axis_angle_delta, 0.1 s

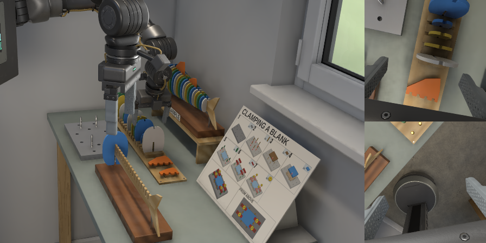R 581 -252 442, 0 0 -100, 0 -100 0, 110. L 470 461 155, -16 23 -96, 84 55 -1, 101. Base. Camera 870 -1209 835, -16 92 -37, 98 19 7

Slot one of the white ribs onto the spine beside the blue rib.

right position: 0.0 0.0 0.0
left position: 1.1 2.3 -0.8; rotation: 0.46 -0.86 -0.24 0.5
base: 0.0 0.0 0.0
